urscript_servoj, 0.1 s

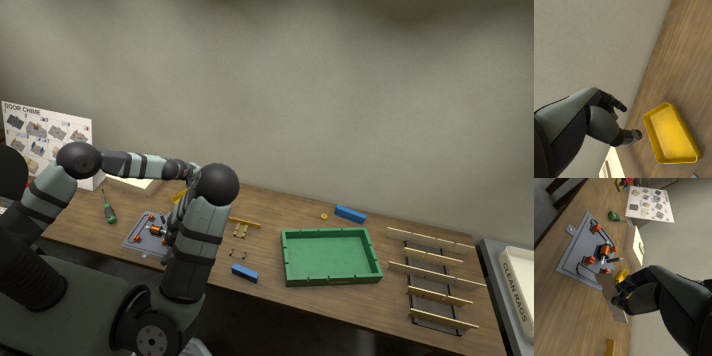R joints 134 9 35 137 14 38 -55, 405 -38 126, 34 -14 -93, 49 87 5, 0, tips 13 34 104, 20 44 105, 5 45 105, -8 36 47. L joints 123 -15 32 76 40 -5 -13, 618 21 149, 7 29 -96, -98 20 -1, 25, tips 12 -13 105, 13 -65 106, 5 -37 62, -8 -34 55. Torso joints 781. Base. Camera -40 -421 972, 67 15 -72, 26 -96 5
servoj([2.3308, 0.1564, 0.6078, 2.3974, 0.2474, 0.6702, -0.9525]) # right
rq_move(255) # right
set_thumb([0.013, 0.034, 0.104]) # right
set_index([0.020, 0.044, 0.105]) # right
set_middle([0.005, 0.045, 0.105]) # right
set_ring([-0.008, 0.036, 0.047]) # right
servoj([2.1401, -0.2595, 0.5518, 1.3252, 0.6909, -0.0845, -0.2206]) # left
rq_move(176) # left
set_thumb([0.012, -0.013, 0.105]) # left
set_index([0.013, -0.065, 0.106]) # left
set_middle([0.005, -0.037, 0.062]) # left
set_ring([-0.008, -0.034, 0.055]) # left
set_torso([0.781])
set_base([0.000, 0.000, 0.0000])

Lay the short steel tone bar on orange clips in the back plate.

servoj([2.2823, 0.2005, 0.6199, 2.3330, 0.1290, 0.5755, -1.2007]) # right
set_thumb([0.015, 0.048, 0.098]) # right
set_index([0.018, 0.037, 0.102]) # right
set_middle([0.004, 0.037, 0.101]) # right
set_ring([-0.008, 0.035, 0.047]) # right
set_thumb([0.013, -0.013, 0.105]) # left
set_base([0.000, 0.000, -0.0001])
